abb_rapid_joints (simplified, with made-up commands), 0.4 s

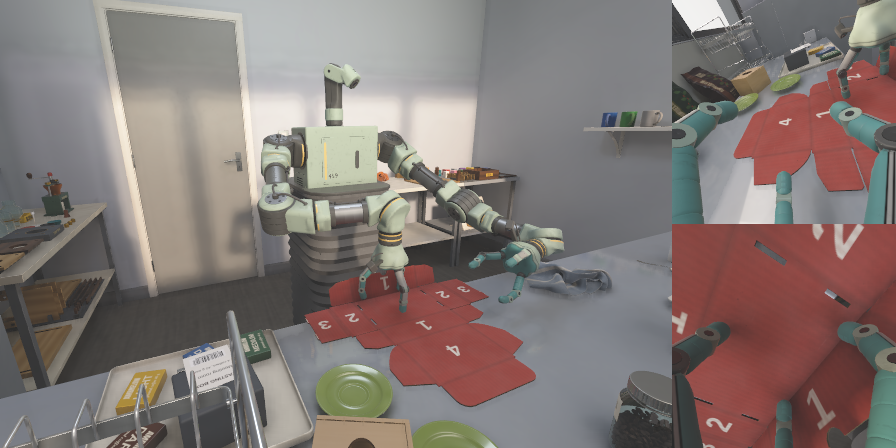R joints 68 19 -80 93 107 -114 -71, 492 -52 808, -1 0 -100, -100 0 1, 115, tips 0 -66 147, 57 33 147, -57 33 147. L joints 53 20 -22 35 143 -100 35, 654 143 893, 18 -97 -15, -97 -20 13, 100, tips 0 58 147, 50 -29 147, -50 -29 147. Torso joints 344. Base. Camera 1175 -491 1238, -88 38 -27, 40 92 -2
T_ROB_R: MoveAbsJ [68.2,18.9,-79.8,92.5,107.4,-114.5,-71.0], v10, fine, tool0;
T_ROB_R: g_MoveTo 115.1;
T_ROB_R: Set_thumb [0.0,-65.6,146.7];
T_ROB_R: Set_index [56.8,32.8,146.6];
T_ROB_R: Set_middle [-56.7,32.9,146.5];
T_ROB_L: MoveAbsJ [53.0,20.5,-22.4,35.1,142.6,-100.3,34.7], v10, fine, tool0;
T_ROB_L: g_MoveTo 100.2;
T_ROB_L: Set_thumb [0.0,58.2,146.9];
T_ROB_L: Set_index [50.5,-28.7,146.8];
T_ROB_L: Set_middle [-50.3,-29.1,146.6];
Set_torso [344.0];
Set_base [0.0,0.0,0.0];

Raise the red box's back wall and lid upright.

T_ROB_R: MoveAbsJ [66.6,18.4,-79.7,91.3,105.3,-113.5,-72.4], v30, fine, tool0;
T_ROB_R: g_MoveTo 114.6;
T_ROB_R: Set_thumb [0.0,-65.8,146.7];
T_ROB_R: Set_index [56.9,33.1,146.3];
T_ROB_R: Set_middle [-56.4,33.2,146.6];
T_ROB_L: g_MoveTo 100.7;
T_ROB_L: Set_thumb [0.0,57.8,146.9];
T_ROB_L: Set_index [50.5,-28.5,146.7];
T_ROB_L: Set_middle [-49.9,-28.7,146.6];
Set_base [0.0,-0.1,0.0];
